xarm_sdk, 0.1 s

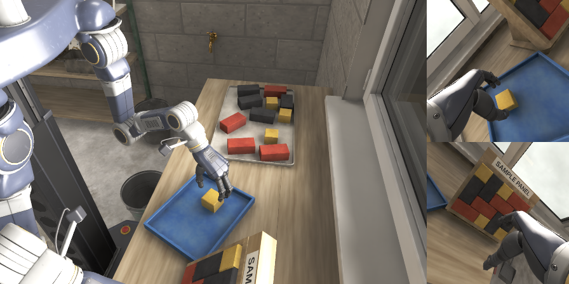R 340 -357 175, 0 0 -100, 100 0 0, 96, tips 15 -12 123, 21 106 124, 4 106 125, -13 107 122, -28 104 102. L 414 34 82, -3 -6 -100, -91 42 1, 63, tips 15 -8 124, 23 -85 126, 6 -86 125, -10 -40 66, -22 -39 59. Base. Camera 572 -522 775, -19 73 -66, 98 21 -4
right.set_servo_cartesian([340.1, -357.4, 175.5, -179.9, -0.1, 90.0])
right.set_gripper_position(850)
right.move_thumb(14.9, -12.0, 123.1)
right.move_index(21.1, 105.6, 124.2)
right.move_middle(3.9, 106.3, 125.3)
right.move_ring(-12.6, 106.7, 121.6)
right.move_little(-28.2, 104.3, 102.2)
left.set_servo_cartesian([414.4, 34.1, 82.2, 179.7, -4.1, -114.7])
left.set_gripper_position(556)
left.move_thumb(15.1, -7.6, 124.5)
left.move_index(23.4, -85.2, 125.6)
left.move_middle(5.8, -85.6, 125.5)
left.move_ring(-9.9, -40.0, 65.9)
left.move_little(-21.8, -38.7, 59.2)
base.move(0.0, 0.0, 0.0)

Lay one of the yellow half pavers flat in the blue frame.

right.set_servo_cartesian([340.1, -357.2, 175.5, -179.9, 0.0, 90.0])
left.set_servo_cartesian([414.4, 34.0, 82.3, 179.7, -0.4, -114.8])
left.set_gripper_position(561)
left.move_thumb(14.8, -7.0, 124.2)
left.move_index(23.4, -85.4, 125.6)
left.move_middle(5.8, -85.8, 125.5)
left.move_ring(-9.9, -40.1, 65.8)
left.move_little(-21.6, -38.7, 59.2)
base.move(0.1, 0.1, 0.0)
